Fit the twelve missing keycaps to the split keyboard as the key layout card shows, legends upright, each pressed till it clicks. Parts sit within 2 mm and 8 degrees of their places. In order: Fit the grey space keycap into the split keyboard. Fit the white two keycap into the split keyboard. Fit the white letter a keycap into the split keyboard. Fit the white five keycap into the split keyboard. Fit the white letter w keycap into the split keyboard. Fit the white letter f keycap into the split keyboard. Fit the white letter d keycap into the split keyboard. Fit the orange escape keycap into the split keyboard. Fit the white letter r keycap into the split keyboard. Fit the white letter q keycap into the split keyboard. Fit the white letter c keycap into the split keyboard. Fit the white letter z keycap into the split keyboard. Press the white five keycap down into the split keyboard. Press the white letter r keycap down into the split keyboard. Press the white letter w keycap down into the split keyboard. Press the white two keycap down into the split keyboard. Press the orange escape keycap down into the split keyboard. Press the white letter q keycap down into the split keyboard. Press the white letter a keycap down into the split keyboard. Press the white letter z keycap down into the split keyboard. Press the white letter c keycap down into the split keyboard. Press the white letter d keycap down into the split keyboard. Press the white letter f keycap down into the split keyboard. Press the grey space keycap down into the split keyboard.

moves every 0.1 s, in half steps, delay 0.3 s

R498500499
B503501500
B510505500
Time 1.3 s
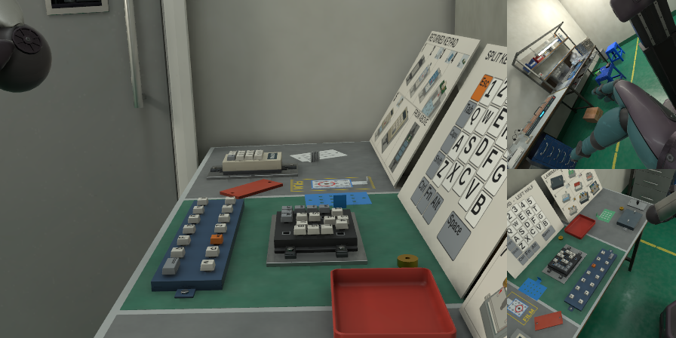C513 R403512376501521402400500499096t515488623i521606624m504606625r487607622l472604602e386430443

B519509500
R502500501 B529514500
B537518500
B545521500
B551524500
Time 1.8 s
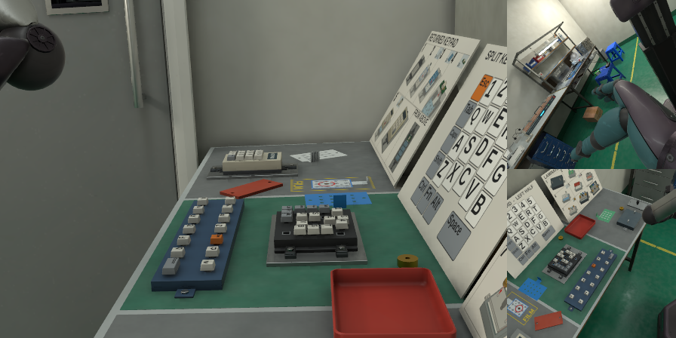C513 R407512380501521402400500499096t515488623i521606624m504606625r487607622l472604602e389431446

B556526500
B559528500
B561529500
B561529500
B559528500
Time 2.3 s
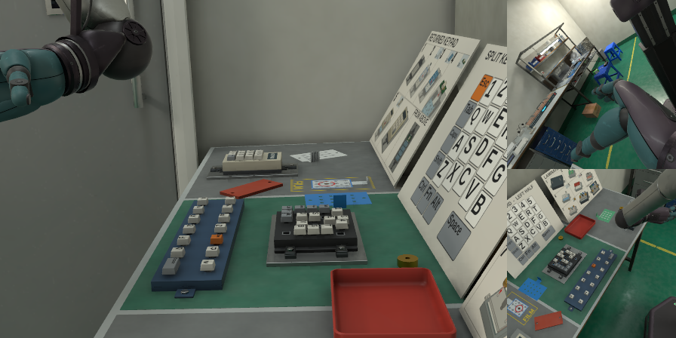C513 R428512396501521402400500499096t515488623i521606624m504606625r487607622l472604602e411431463

B556527500
B552525500
B546522500
B539518500
B531514500
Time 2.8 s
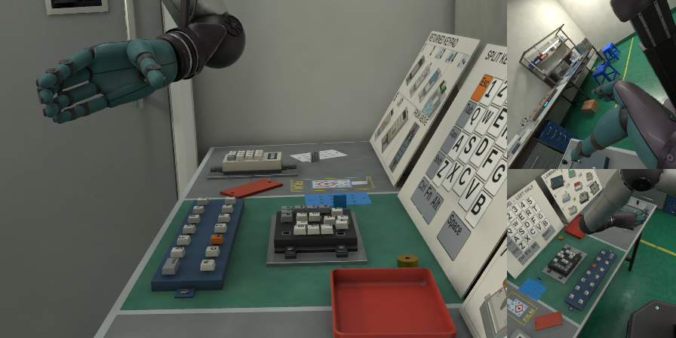C513 R458512421501521402400500499096t515488623i521606624m504606625r487607622l472604602e439430486

B523511500
B513506500
hold
hold
hold
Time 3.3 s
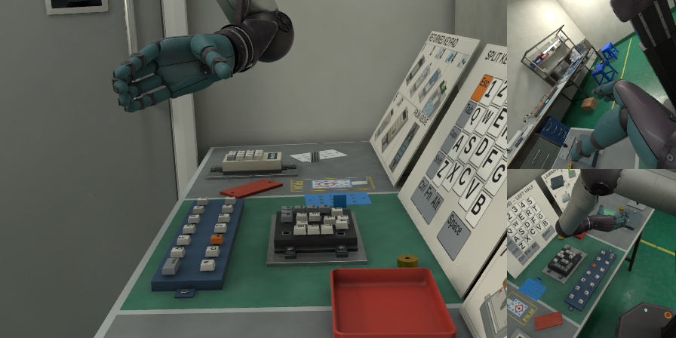C513 R473512433501521402400500499096t515488623i521606624m504606625r487607622l472604602e456430500

hold
hold
hold
Ri498500500m500487500r500495501
Ri496500500m500461491r500472499l501485506
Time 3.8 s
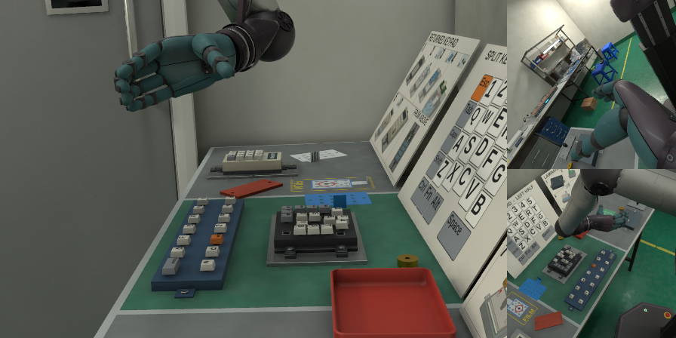C513 R473512433501521402400500499096t515488623i521606624m504606625r487607622l472604602e457430500

Ri495500500m501444468r501440477l505454502
Rm502455454r502443452l507438477
Ri498500500m502479461r505469448l506455454
Rr502494470l504484459
Rr500499493l500499480
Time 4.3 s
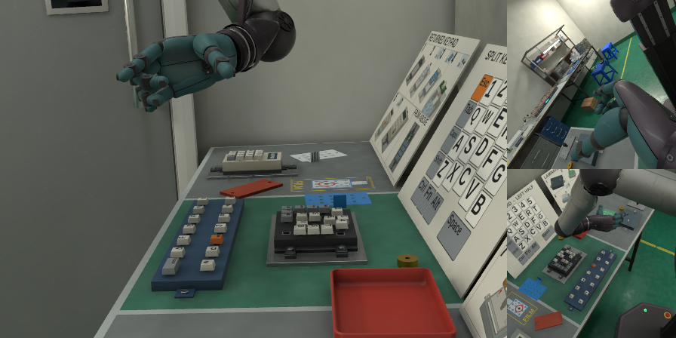C513 R473512433501521402400500499077t515488623i517605624m505555604r485556609l472569608e457430500

Rr500500498l501500497
R497500496501500494500t500509501i500491501r500500498l501500497
R497506494503500481500t500512501i500489501
R496514491507500465500t500513500i500487499l500501498
R497524492510502447500t500510496i500487490
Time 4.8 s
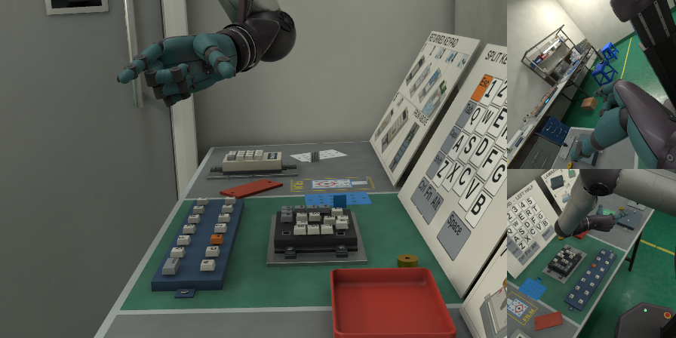C513 R474512433501521402400500499071t515488623i515605624m506544575r490540568l479538562e457430500

R498532495513504432500t500511490i500485483
R499538497515508424500t501512484i501489486
R503540499518512419500t501511487i501490493
R504542500520516415500t501512492i501490498
R504542500522520415500t500510497i501489499
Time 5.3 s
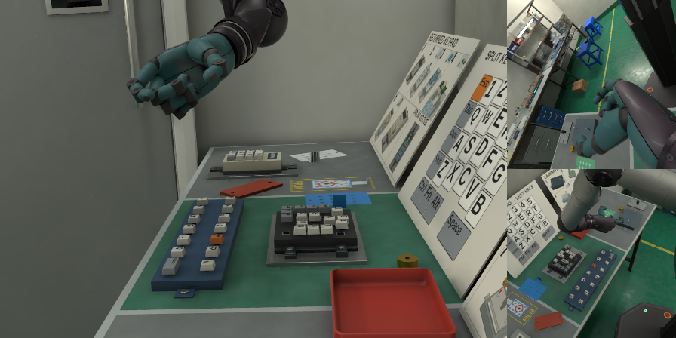C513 R474516432508525403405531501037t516509617i516579612m506544575r490540567l479539560e455425500

R504542502526524416500t501511499i501495500e476454494
R504540502527526419500t500504500i500499500
R506540501528530420500t500501499i501495498m500500498r500500498l500500499
R508540502532532422500t500499500i500498500m499500500r500500499l501500500
R508538502534534423500t500502500
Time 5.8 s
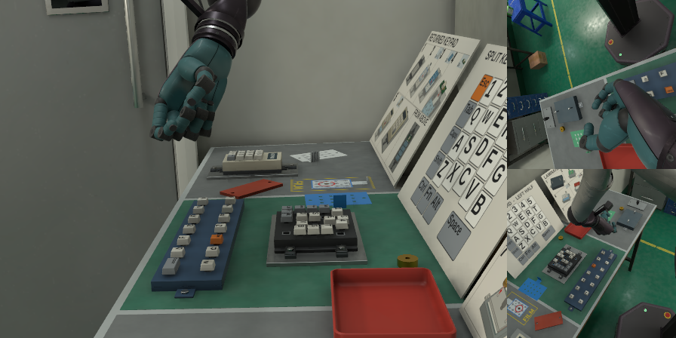C513 R475526432512532406440577519013t517526607i517567608m506544575r490540567l479539560e450414499

R508538502535536424500t500502499i500498500
R508536502537538425500t501509496i502491496m500500497r500501498l500500498
R508536502538538427500t500501500i500499500m501500500r500500501l499500500
R507534504540540428500t500499501i499503501r500500501l500500501
R507532504539540430500t500497502m500500502l500500501
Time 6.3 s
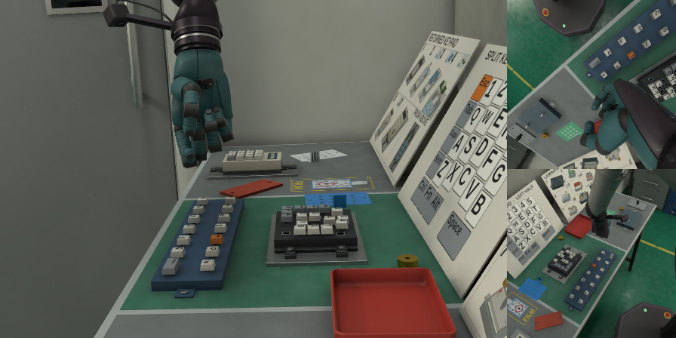C513 R477535433511546412495589546010t517529606i518563607m506543574r490540566l479539559e447408495

R505530503541542431500
R506530501543542435500
R504528500547542437500
R504528502550542438500
R502526501554540440500e521548353
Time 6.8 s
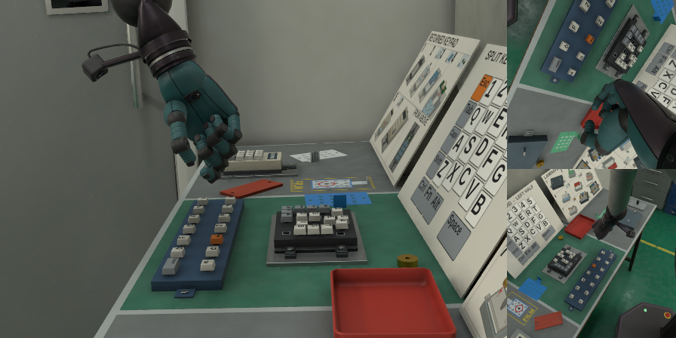C513 R478542435514563423550562560009t517529606i518564607m506543574r490540566l479539560e450407483

R502524501557538442500e514558345
R500522500560538446500
R497520501564536448500
R496520503567534449500
R493518501568532448500
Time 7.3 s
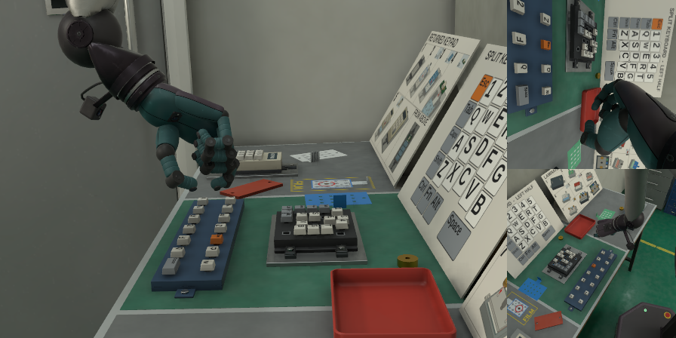C513 R480548436525579444584512554009t517529606i518564607m506543574r490540566l479539560e455414457

R488518501570530449500
R487516500569528450500
R484512501564526455500
R481510501554522461500
R482506504541516469500
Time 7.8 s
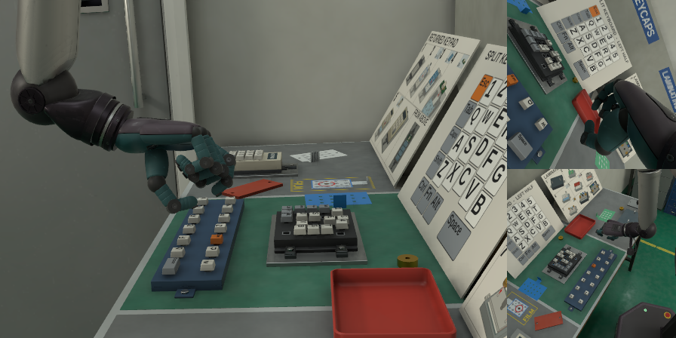C513 R480553437545586476589461525009t517529606i518564607m506543574r490540566l479539560e453432428

R485504503527510478500
R489502503515506488500
hold
hold
hold
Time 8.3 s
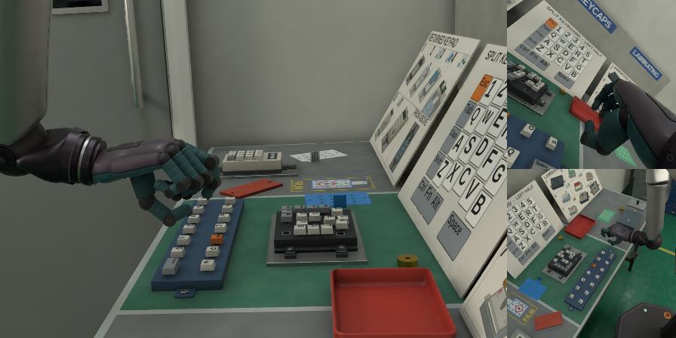C513 R477554438562578496578438498009t517529606i518564607m506543574r490540566l479539560e445450412

hold
hold
hold
R496498500
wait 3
R490504506500500513500
R483512511500500530500
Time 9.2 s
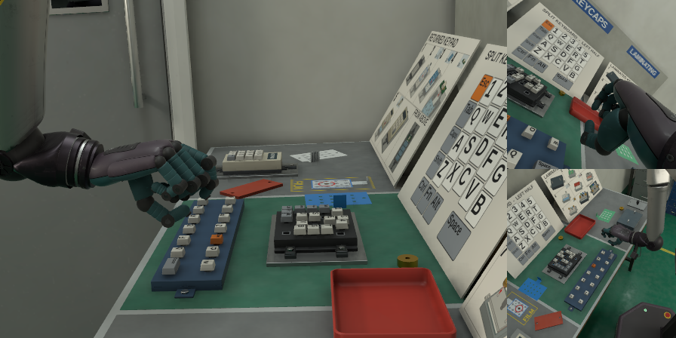C513 R477554438563577497577437496009t517529606i518564607m506543574r490540566l479539560e444452411

R472530519502500553500
R462546525505500568500
R458562528505500577500e524430549
R457568527504500574500
R463560523503500563500
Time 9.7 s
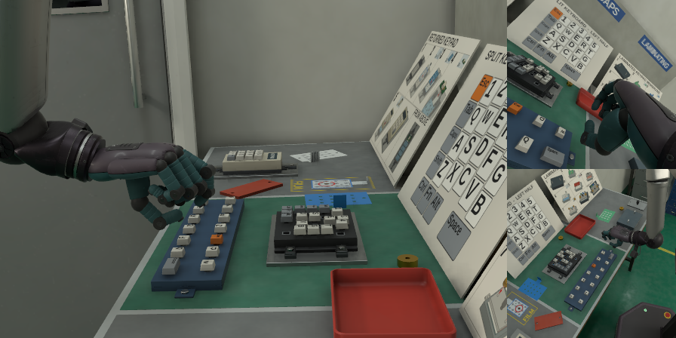C513 R474557440552585497585448496009t517529606i518564607m506543574r490540566l479539560e446447413

R471546516503500547500
R483526511501500528500
R491512504
hold
hold
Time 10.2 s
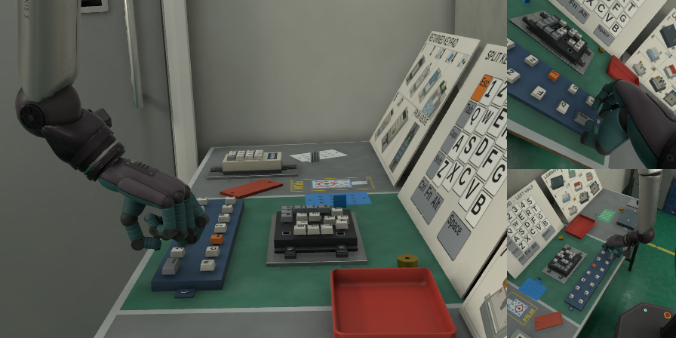C513 R465571445506600500600494495009t517529606i518564607m506543574r490540566l479539560e451437422

hold
R504512497
R509524496499500502500
R506528497
R504522497
hold
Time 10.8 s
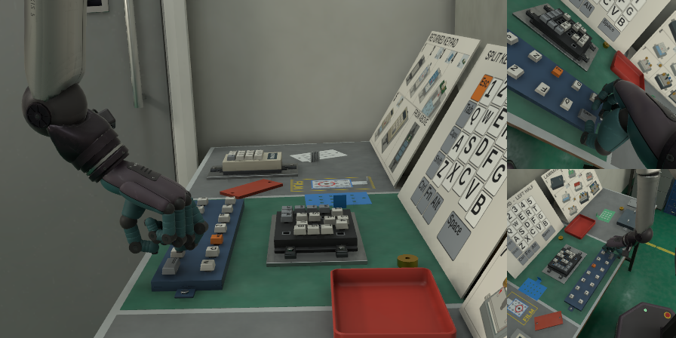C513 R464572445502600500600498495009t517529606i518564607m506543574r490540566l479539560e452437424

hold
hold
hold
Rt500505500i500495500
hold
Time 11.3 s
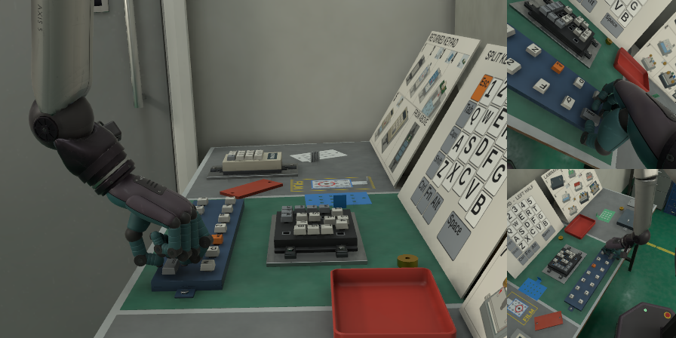C513 R465576444501600499600499495009t517529606i518564607m506543574r490540566l479539560e453441424

hold
Rt501500500i500499500
Rt500500499i500498499m500500499r500500499
Rt501502498i501495498m500500497r500500497l500500497
R497496501i501496498m500500497l501500497
R497488501t500505498i501495498m500500497r500500497
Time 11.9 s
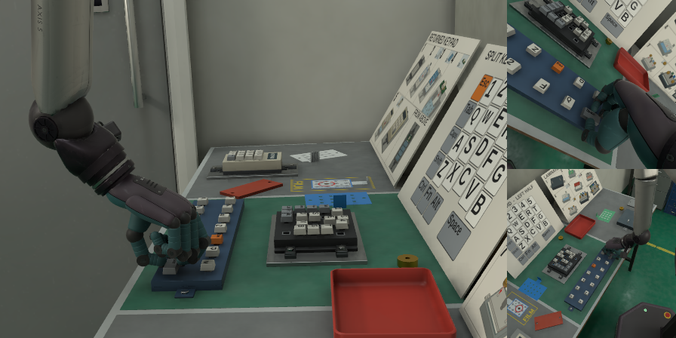C513 R465576444501600499600499495004t518533607i518561608m506543574r490540566l479539560e453441424

R497476501m500500497r500500497l501501498
R500466500m500500497l500500498
R511458508m500500497r500500497l500500498
R532454521m500500497r500500497l500500498
R566456542501500498500
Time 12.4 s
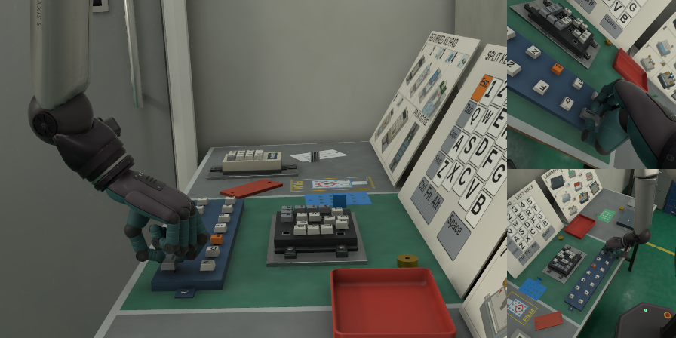C513 R465574444501600499600499495004t518532606i518560608m506543569r491540562l479540556e453439424

R600462564m500500497r499501498l500501498
R626472582
R640482591
R632492589m500501499r500501499l500501499
R613498577
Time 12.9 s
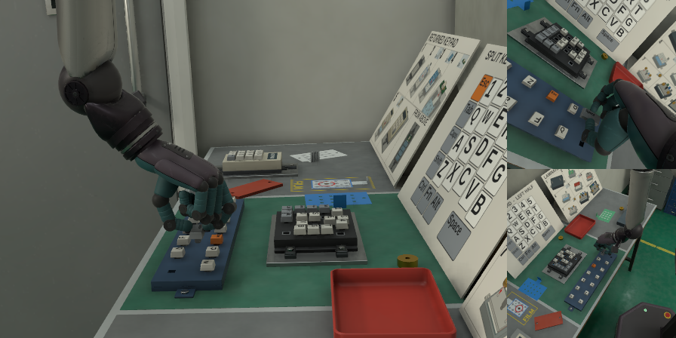C513 R474566450501600500600499495004t518532607i518560608m506543565r490540558l479540553e454430431

R583504557
R555512538m500501499r500501499
R532520521
R515524510e511528506
R505524503
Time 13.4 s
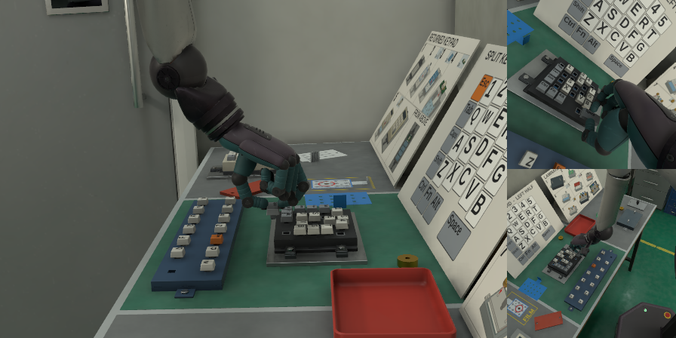C513 R501565467501600500600499495004t518533607i518560608m506544563r490542557l478541552e460428451

R500520500
R500514500
hold
hold
R498500499
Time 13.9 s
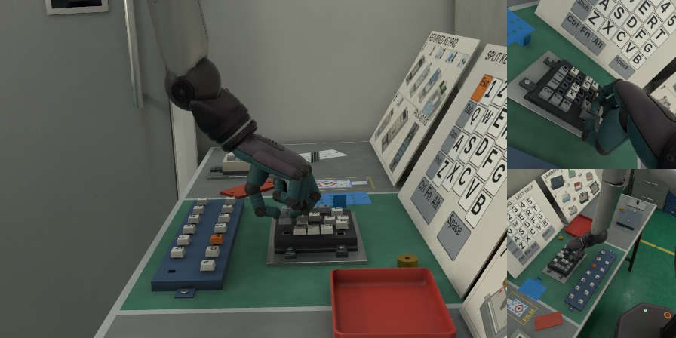C513 R504570469502600500600498495005t518533607i518560608m506545563r490542556l478542551e462432453

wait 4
R498500499
R498502499
R498506499
R498508499
hold
hold
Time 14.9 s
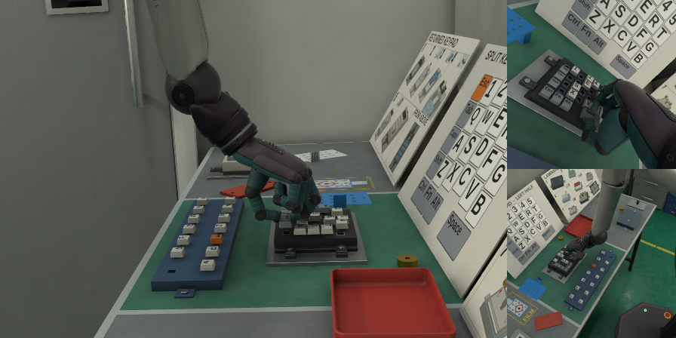C513 R504571469502600500600498495005t518533607i518560608m506545563r490542556l478542551e462434453

R498500499
hold
hold
Rt500502499i500497499
Rt501500500i500499500
Rt500498500i500502500
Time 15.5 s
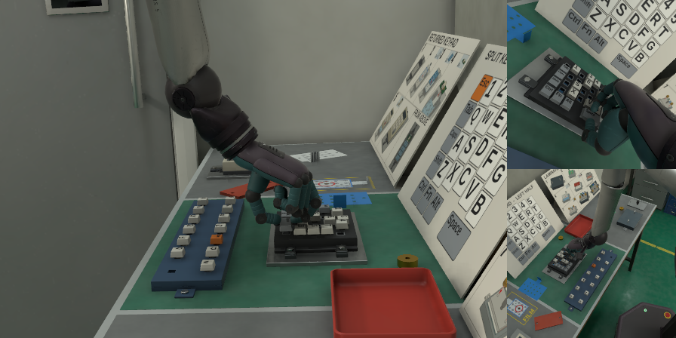C513 R504572469502600500600498495005t518533607i518560608m506545563r490542556l478542551e463435453

Rt500496501i500504500
Rt500497500
Rm500499504r500500503l500499502
Rm500499506r500499504l501497503
Rm500500506r500497504l501498505
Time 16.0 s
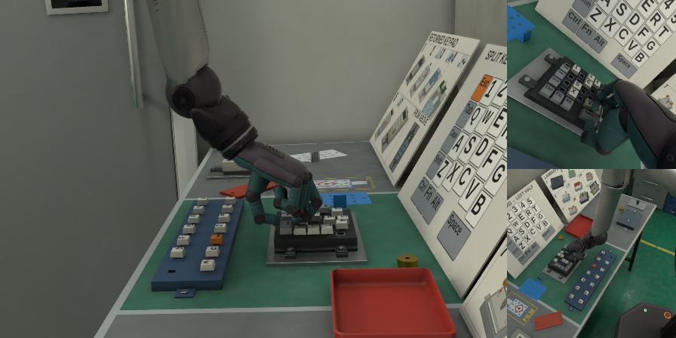C513 R504572469502600500600498495009t518530607i518563608m506545563r490542556l478542551e463435453

R498496499m500500506r500499505
R498490499m500500505r500500504l500499503
R486482504m500499504r500501503l500500502
R468478510r500500502l500500502
R437480521r500500502
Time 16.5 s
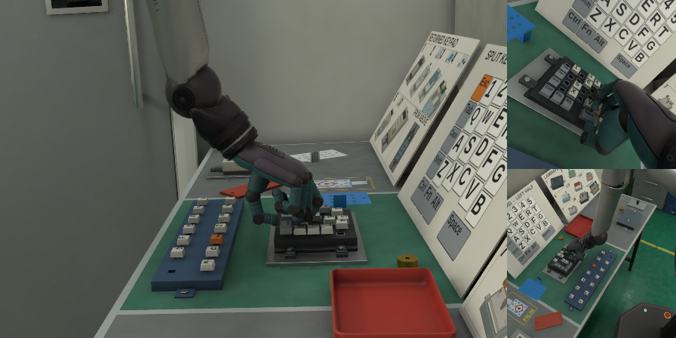C513 R504572469502600500600498495010t518529607i518564608m506544571r490540562l479539557e463435453

R402486532l500500501
R378490540
R364494544
R370500540e509522514
R389510535
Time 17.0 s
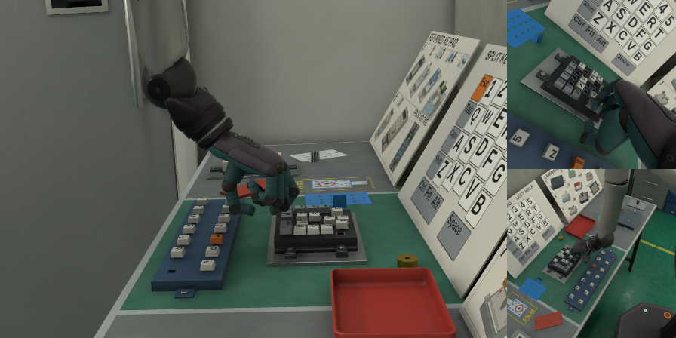C513 R493569472502600500600498495009t518529607i518564608m506543574r490540566l478539559e462431454

R416520526
R443526518
R466528509
R482528504
R493524501
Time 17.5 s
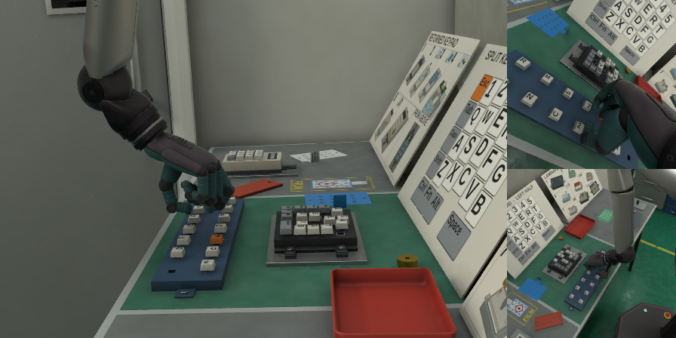C513 R472569479502600500600498495009t518529607i518564608m506543574r490541566l478539559e464436458

R496522500
R498514499
hold
hold
R498500499
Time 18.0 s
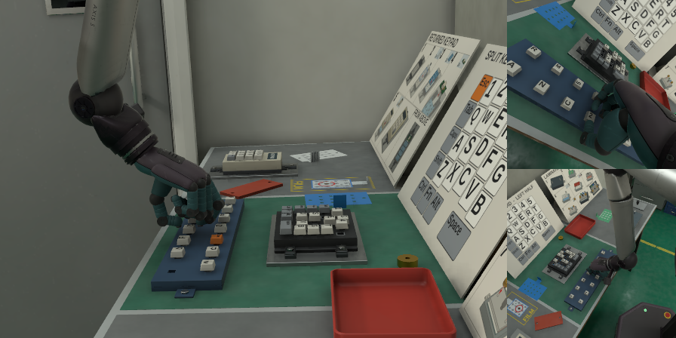C513 R467575481502600500600498495009t518529607i518564608m506543574r490541566l478539559e465443459

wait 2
Rt499505500i500495500
hold
Ri501495500
Rt500500499i500499499
Rt501500498i501497498
Rt501503498i501495497m500500497r500500497l501501498
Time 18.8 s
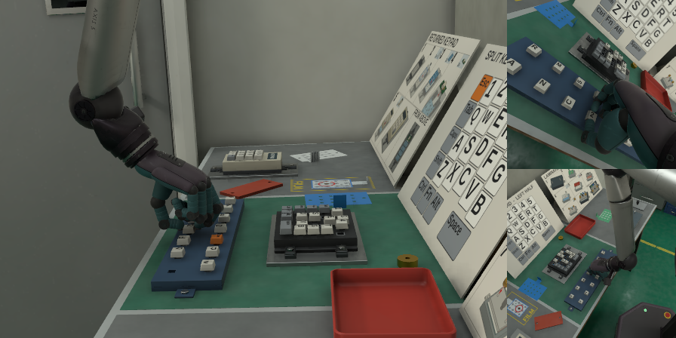C513 R467576481502600500600498495005t517532607i518561608m506543574r490541566l478539559e465444459

R498496499
R498488499t500504498i500495498m500500497r500500497l501501497
R498476499t500504498m500500497r500500497
R498464499m500500497l500500498
R510456498m500500497r500500497l500500498
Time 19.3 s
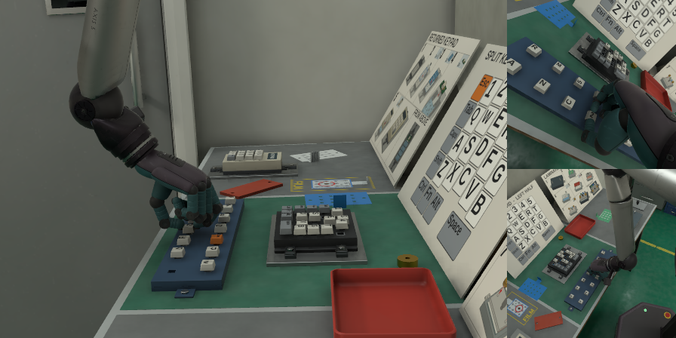C513 R467576481502600500600498495004t518532606i519560608m506543571r490541564l479540558e465444459

R528454499
R556456498m500500497r500500497l500501498
R585464497
R612472498m500500497r500501498l500501498
R630484498e490468506
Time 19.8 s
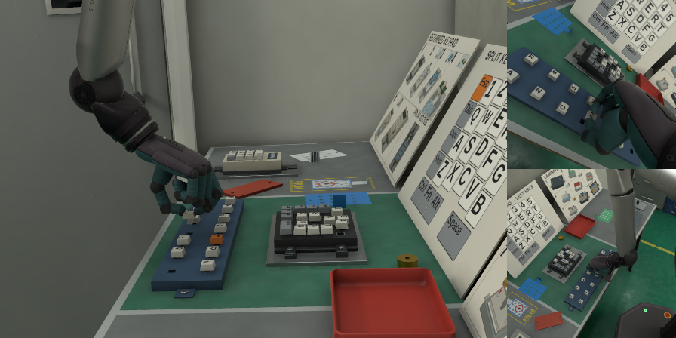C513 R469569480502600500600498495004t518532607i518560608m506543567r490540560l479540554e464436459

R641490497
R646494497m500502499r499501499l500501499
R641496497
R635496496
R618498499
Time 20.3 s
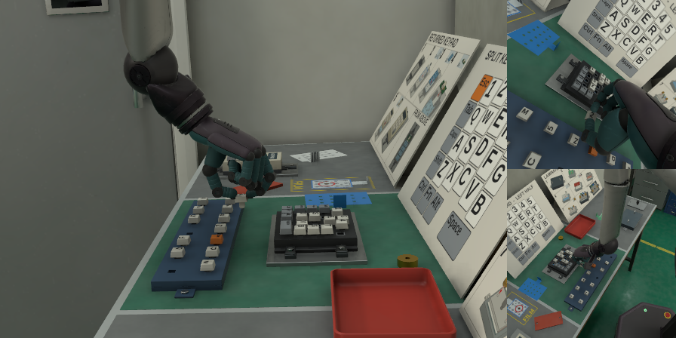C513 R491565480501600500600499495004t518532607i518560608m506543564r491541557l478541552e461428460

R598500497
R572506500
R548514498
R528520499
R512524499
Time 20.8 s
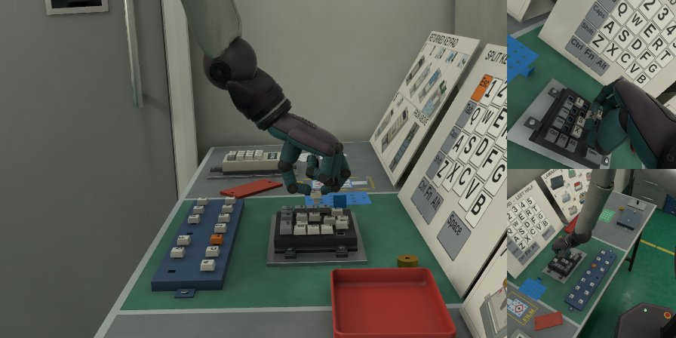C513 R518565480501600500600499495005t518532607i518560608m506545563r490542556l478542551e463430466

R503524499
R501520498
R498514499
hold
R498502499
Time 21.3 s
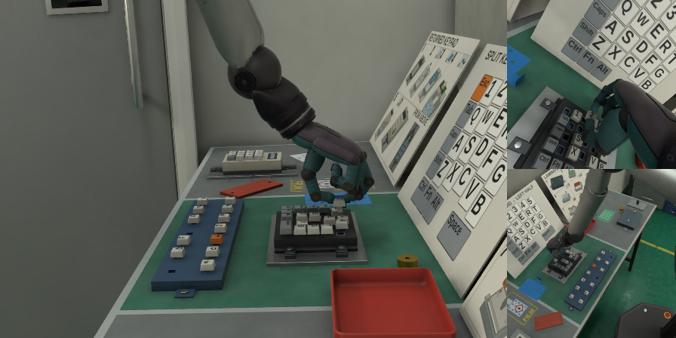C513 R525569480501600500600499495005t518532607i518560608m506545563r490542556l478542551e464436468

hold
hold
hold
hold
R498500499
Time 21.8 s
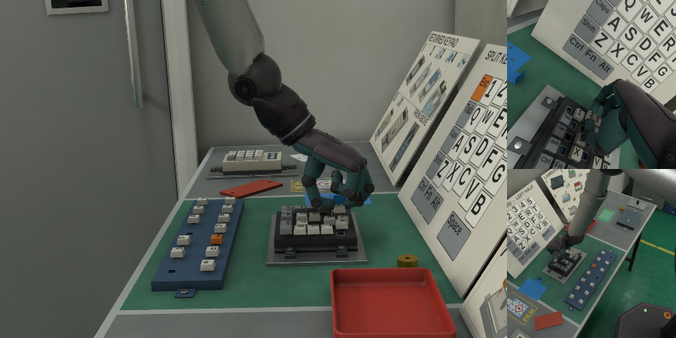C513 R525571480502600500600498495005t518532607i518560608m506545563r490542556l478542551e465438467

R498502499
R498506499
R498510499
R498510499
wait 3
Rt499504498r500501499
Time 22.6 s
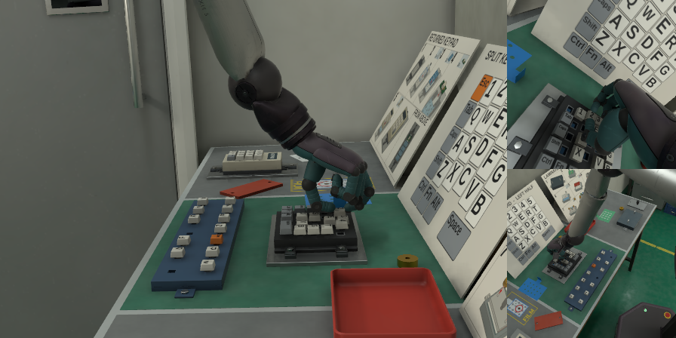C513 R525572480502600500600498495005t518532607i518560608m506545563r490542556l478542551e465439467

Rt500502499i501497499r500501500
Rt500499500i500501500r500499500
Rt501497500i500502500r500499500
Rt500496501i499504500
Rt500497500i499504500m500500501r500500501
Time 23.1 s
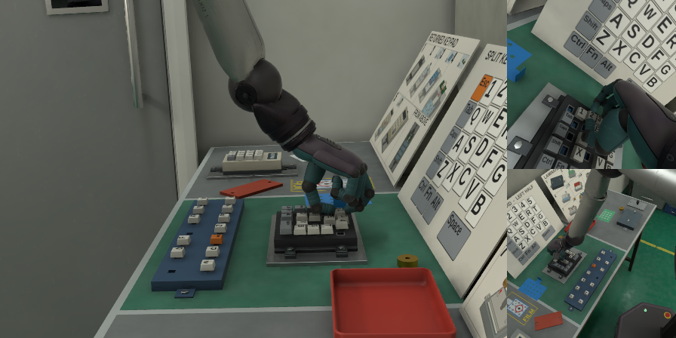C513 R525573480502600500600498495005t517532607i518560608m506545563r490543556l478542551e465440467

Rt500499500m500499505r500499504l500500503
R498492499t500501499m500500506l501498505
R498484499m500500506r500499506l501498506
R486478506m500500505
R467476519m500499505r500500504l500500502
